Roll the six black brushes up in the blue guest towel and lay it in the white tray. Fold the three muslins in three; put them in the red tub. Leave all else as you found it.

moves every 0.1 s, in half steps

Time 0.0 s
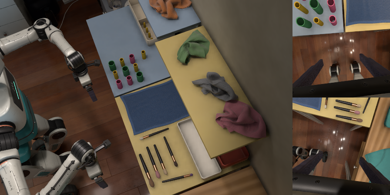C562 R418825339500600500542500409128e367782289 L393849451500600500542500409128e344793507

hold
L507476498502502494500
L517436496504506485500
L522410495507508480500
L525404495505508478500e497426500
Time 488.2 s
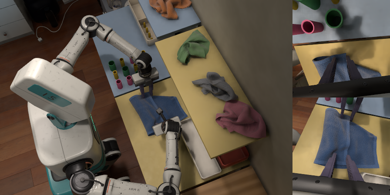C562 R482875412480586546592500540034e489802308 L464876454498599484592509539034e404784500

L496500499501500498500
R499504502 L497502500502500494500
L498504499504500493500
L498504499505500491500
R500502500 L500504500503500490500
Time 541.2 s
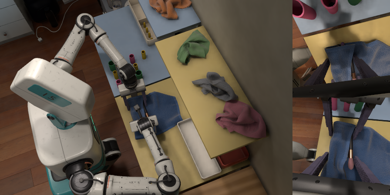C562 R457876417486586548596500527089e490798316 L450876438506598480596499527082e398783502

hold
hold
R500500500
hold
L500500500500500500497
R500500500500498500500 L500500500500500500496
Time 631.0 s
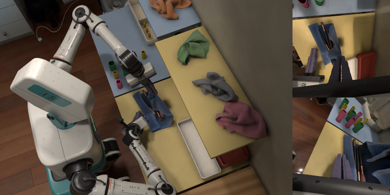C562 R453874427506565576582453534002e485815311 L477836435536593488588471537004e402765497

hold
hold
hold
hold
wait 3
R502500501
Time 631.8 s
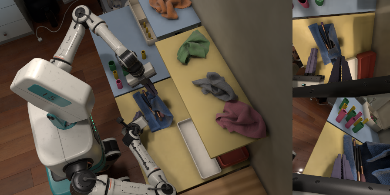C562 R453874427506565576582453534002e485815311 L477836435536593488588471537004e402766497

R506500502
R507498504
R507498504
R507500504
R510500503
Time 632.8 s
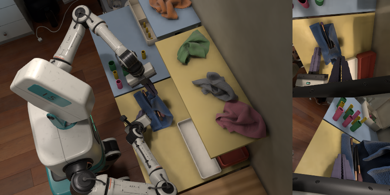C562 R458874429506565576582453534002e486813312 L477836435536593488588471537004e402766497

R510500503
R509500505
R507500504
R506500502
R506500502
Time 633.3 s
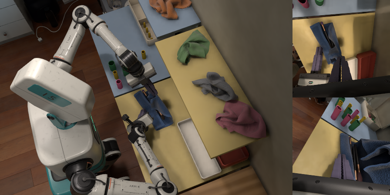C562 R460873430506565576582453534002e486812312 L477836435536593488588471537004e402766497

hold
hold
hold
hold
hold
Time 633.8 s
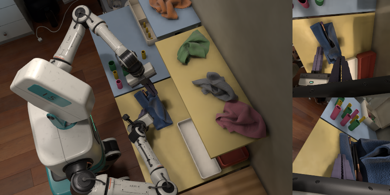C562 R460873430506565576582453534002e486812312 L477836435536593488588471537004e402766497

hold
hold
hold
hold
hold
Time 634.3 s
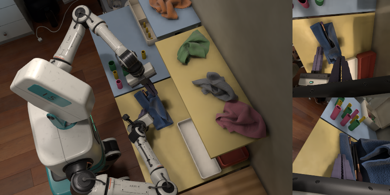C562 R460873430506565576582453534002e486812312 L477836435536593488588471537004e402766497

hold
hold
hold
hold
hold
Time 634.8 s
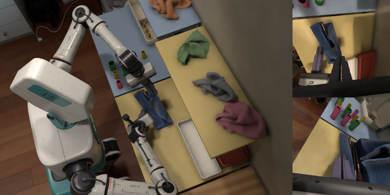C562 R460873430506565576582453534002e486812312 L477836435536593488588471537004e402766497

hold
hold
hold
L496500499500500503500
L493500496498498506500
L490500494496498507500
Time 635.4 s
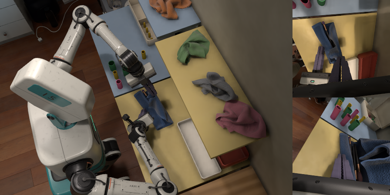C562 R460873430506565576582453534002e486812312 L476836434533593487589474538004e402765497

L487502494496500507500
L484504494498500509500
L482504493497498510500
L481506492497498510500
L481506492497498510500
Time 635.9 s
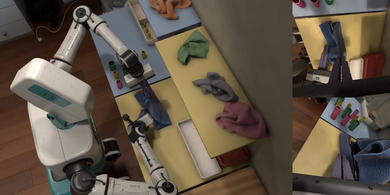C562 R460873430506565576582453534002e486812312 L471837432525596485590482539004e403766497

L481508492497498510500
L481510492497498510500
L480514493497498510500
L480516493497498510500
L481514492497498510500
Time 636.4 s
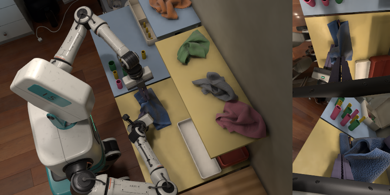C562 R460873430506565576582453534002e486812312 L466840430517597482591492541004e403767497

L481508492497500510500
L482502493497500510500
L484498494498500509500e504494495
L487496494498500509500e504492495
L488492495499500507500
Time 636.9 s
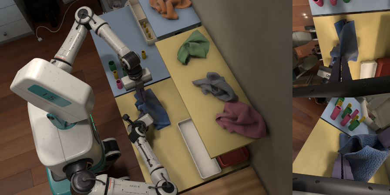C562 R460873430506565576582453534002e486812312 L461840428508598480591501542004e404767496

L490490497499500507500
L490490497500500506500
L494494498
hold
hold
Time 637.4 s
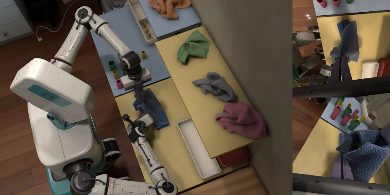C562 R460873430506565576582453534002e486812312 L460838427506598480591503542004e405766496

hold
hold
hold
hold
hold
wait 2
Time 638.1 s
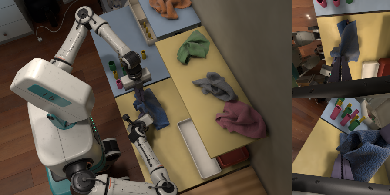C562 R460873430506565576582453534002e486812312 L460839427506598480591503542004e405766496

hold
hold
hold
hold
hold
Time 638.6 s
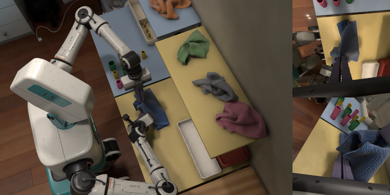C562 R460873430506565576582453534002e486812312 L460839427506598480591503542004e405766496

hold
hold
hold
hold
hold
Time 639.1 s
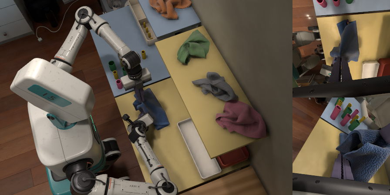C562 R460873430506565576582453534002e486812312 L460839427506598480591503542004e405766496

hold
hold
hold
hold
hold
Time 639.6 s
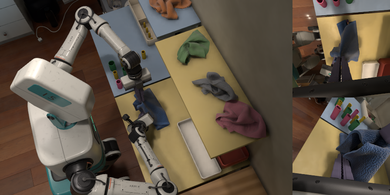C562 R460873430506565576582453534002e486812312 L460839427506598480591503542004e405766496

hold
hold
hold
hold
hold
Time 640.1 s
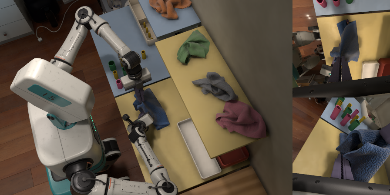C562 R460873430506565576582453534002e486812312 L460839427506598480591503542004e405766496

hold
hold
hold
hold
hold
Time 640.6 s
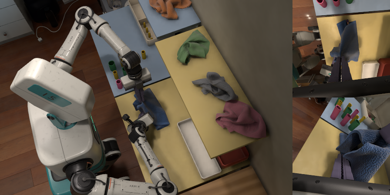C562 R460873430506565576582453534002e486812312 L460839427506598480591503542004e405766496

hold
hold
hold
hold
hold
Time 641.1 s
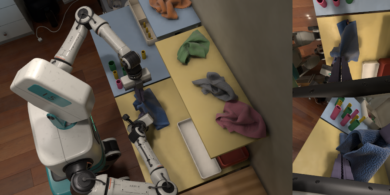C562 R460873430506565576582453534002e486812312 L460839427506598480591503542004e405766496

hold
hold
hold
hold
hold
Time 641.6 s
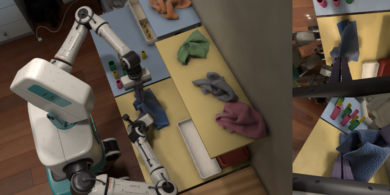C562 R460873430506565576582453534002e486812312 L460839427506598480591503542004e405766496

hold
hold
hold
hold
hold
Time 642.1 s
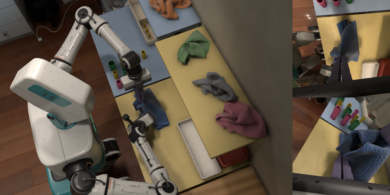C562 R460873430506565576582453534002e486812312 L460839427506598480591503542004e405766496

hold
hold
hold
hold
hold
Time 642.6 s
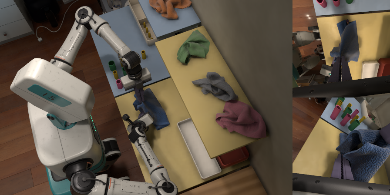C562 R460873430506565576582453534002e486812312 L460839427506598480591503542004e405766496

hold
hold
L494502498497500500500
L488504495496500502500
L485504493495500503500
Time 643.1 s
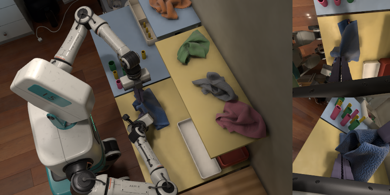C562 R460873430506565576582453534002e486812312 L459839427505598479591504541004e404766496

L485506493495500503500
L482508493493500502500
L481508492493500502500
L481510492495498503500
L481512492495498503500
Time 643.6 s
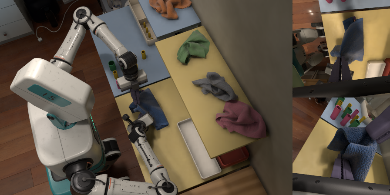C562 R460873430506565576582453534002e486812312 L454841425503596473591509542004e402769498

L481514492493500502500
L481514492492500504500
L481518492493500505500
L481520492493500505500
L481522492492500504500
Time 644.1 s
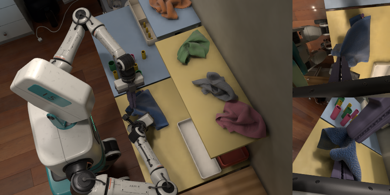C562 R460873430506565576582453534002e486812312 L449846422500594467590514541004e399773500

L482522493493498502500
L484524494495498503500
L485522493496500502500
L485522493496500499500e493506502
L488522495
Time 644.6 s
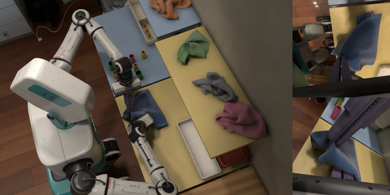C562 R460873430506565576582453534002e486812312 L444852420499593462590517541004e396776502

L490520497497500500500
L490520497497500500500
L491520498
L494518498498498499500
L494516498
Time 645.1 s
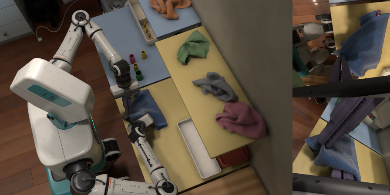C562 R460873430506565576582453534002e486812312 L442857419500592460589517541004e395779503

L496514499497500500500
hold
hold
hold
hold
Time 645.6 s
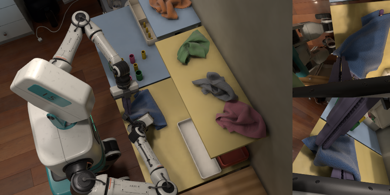C562 R460873430506565576582453534002e486812312 L442859419501591459589518541004e394780503

hold
hold
hold
hold
hold
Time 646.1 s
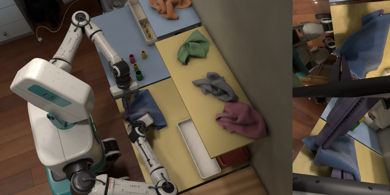C562 R460873430506565576582453534002e486812312 L442859419501591459589518541004e394780503

hold
hold
hold
hold
hold
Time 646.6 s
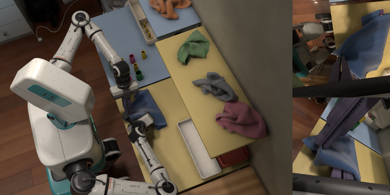C562 R460873430506565576582453534002e486812312 L442859419501591459589518541004e394780503

hold
hold
hold
hold
L500506500501500498500
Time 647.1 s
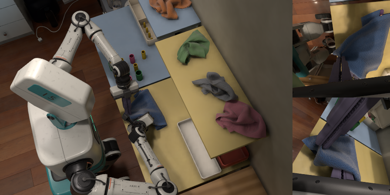C562 R460873430506565576582453534002e486812312 L442859419501591459589518541004e394780503

L500512500
L500518503503500500500
L502520504503500500500
L500520503504500498500
L502520501504500498500
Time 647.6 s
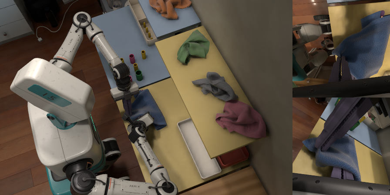C562 R460873430506565576582453534002e486812312 L442864420502592462590516542004e396782503

L502518501504502498500
L500514503503500500522
hold
L500502500500500500500
hold
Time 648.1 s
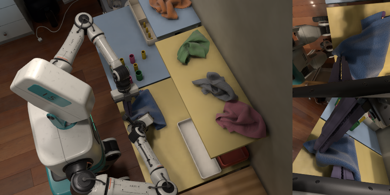C562 R460873430506565576582453534002e486812312 L442866420502593463590514541004e397782502

hold
hold
hold
hold
hold
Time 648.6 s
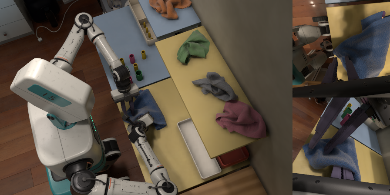C562 R460873430506565576582453534002e486812312 L442866420502593463590514541026e397782502

hold
L500498500
L500488503501500498503
L500476506501500498504
L504470508501500496500
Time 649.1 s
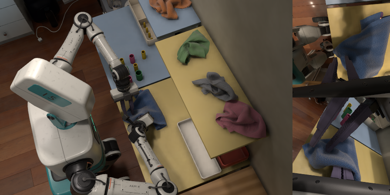C562 R460873430506564576582453534002e486812312 L442864421503593464590513541029e396781503

L508470512501500496500
L510480516503500497500
L514488520503500497500e490488502
L523492525504500495500
L531496529504500495500
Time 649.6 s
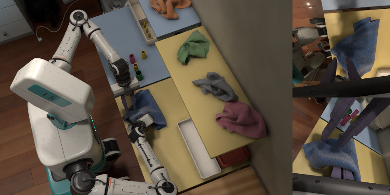C562 R460873430506565576582453534002e486812312 L446859426507594466590509542030e393778504

L537498531505498497500
L540498534505498497500
L541498532505498497500
L538502530505498497500
L535506527505498497500
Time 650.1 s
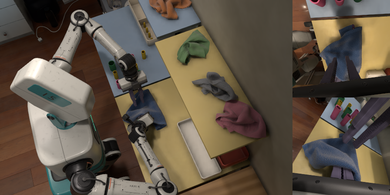C562 R460873430506565576582453534002e486812312 L456858434510595471590504543030e394778503

L532510524505498497500
L528514519504498498500
L525516516504500498500e515496495
L521516515504500498500
L518512513504498498500
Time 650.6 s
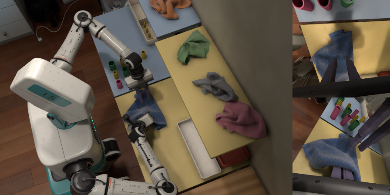C562 R460873430506565576582453534002e486812312 L463862440512596474590501544030e398778502

L509508508
hold
L500500500
hold
hold
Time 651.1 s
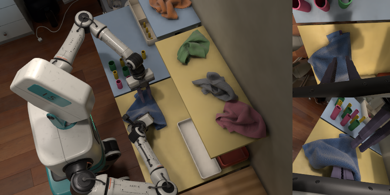C562 R460873430506565576582453534002e486812312 L465863441512596476589500545030e399779501

L500504500
L500510500
L502514501501500498500
L503514500501500496500
L500516500501500496500
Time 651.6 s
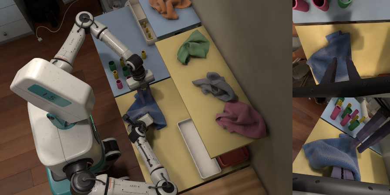C562 R460873430506565576582453534002e486812312 L465865441513596476589499545030e399780502

L500518500
L500518500503500497500
L500516500
L500512500500500497500
L502510501500500497500
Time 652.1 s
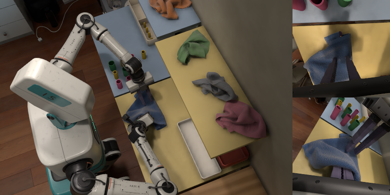C562 R460873430506565576582453534002e486812312 L465870440516596477589496545030e399782502

L500506500
L500504500500500500497
L500502500500500500496
L500500500500500500508
hold
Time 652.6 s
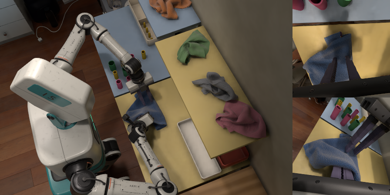C562 R460873430506565576582453534002e486812312 L465870440517596477589495545026e399782502

hold
hold
hold
hold
hold
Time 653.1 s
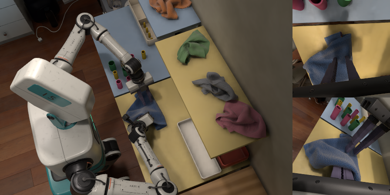C562 R460873430506565576582453534002e486812312 L465870440517596477589495545028e399782502

hold
hold
hold
hold
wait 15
L499504502
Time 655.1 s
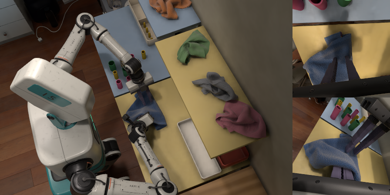C562 R460873430506565576582453534002e486812312 L465870440517596477589495545028e399782502

L499506502
L499508502
L499508502
hold
hold
